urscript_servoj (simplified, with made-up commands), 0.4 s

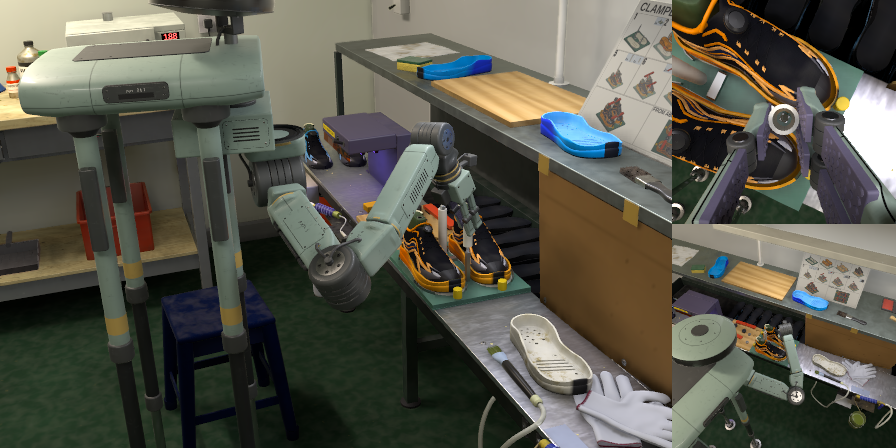R joints 79 74 -63 132 -91 94 14, 636 -55 162, 37 26 -89, 58 -82 0, 20. Torso joints 611. Base. Camera 209 -1671 859, 8 92 -38, 99 -10 -5
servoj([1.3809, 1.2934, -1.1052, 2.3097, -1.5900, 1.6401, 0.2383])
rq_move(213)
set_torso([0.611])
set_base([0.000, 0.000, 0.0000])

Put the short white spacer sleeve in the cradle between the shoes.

servoj([1.4360, 1.2066, -1.2407, 2.3437, -1.7175, 1.5916, 0.1948])
rq_move(225)
